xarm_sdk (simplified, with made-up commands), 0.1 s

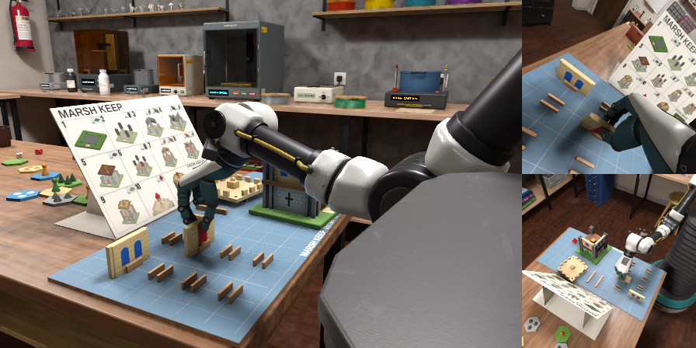R 595 -252 61, 0 0 -100, 98 18 0, 7, tips 15 36 124, 24 58 125, 6 58 125, -10 40 64, -21 39 58. Base. Camera 88 248 357, 57 -78 -27, -81 -59 0
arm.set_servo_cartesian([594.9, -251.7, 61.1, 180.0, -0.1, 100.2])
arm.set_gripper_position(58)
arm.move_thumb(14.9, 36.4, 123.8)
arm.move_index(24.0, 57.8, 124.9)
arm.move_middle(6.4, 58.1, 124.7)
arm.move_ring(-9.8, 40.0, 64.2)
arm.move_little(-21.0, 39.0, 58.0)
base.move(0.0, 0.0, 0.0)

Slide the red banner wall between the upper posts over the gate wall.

arm.set_servo_cartesian([595.4, -252.9, 86.1, 180.0, 0.2, 99.9])
arm.set_gripper_position(0)
arm.move_thumb(16.9, 55.1, 116.1)
arm.move_index(21.7, 47.4, 120.8)
arm.move_middle(5.7, 47.9, 120.1)
arm.move_ring(-9.8, 40.0, 61.3)
arm.move_little(-20.3, 39.0, 55.8)
